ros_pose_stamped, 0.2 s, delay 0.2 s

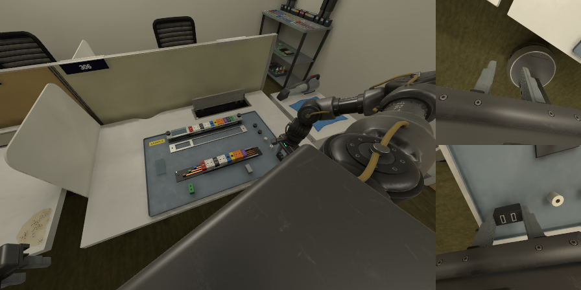R 249 -560 42, 0 1 -100, 96 -28 0, 44. L 360 349 207, 0 0 -100, 0 -100 0, 42. Base. Head -36 53. Camera 111 -44 686, 49 -36 -80, -59 -81 0
right_pose: {position: {x: 0.2494, y: -0.5601, z: 0.0417}, orientation: {x: -0.800, y: -0.600, z: -0.003, w: 0.002}}
right_gripper: {position: 0.0436}
left_pose: {position: {x: 0.3599, y: 0.3494, z: 0.2071}, orientation: {x: 1.000, y: 0.001, z: 0.000, w: 0.000}}
left_gripper: {position: 0.0418}
base: {forward: 0.0000, left: 0.0000, turn_left: 0.000}
head: {pan: -0.631, tilt: 0.922}

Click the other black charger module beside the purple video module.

right_pose: {position: {x: 0.2869, y: -0.5226, z: 0.0846}, orientation: {x: -0.800, y: -0.600, z: -0.002, w: 0.002}}
right_gripper: {position: 0.0337}
left_pose: {position: {x: 0.3596, y: 0.3499, z: 0.2070}, orientation: {x: 1.000, y: 0.001, z: 0.000, w: 0.001}}
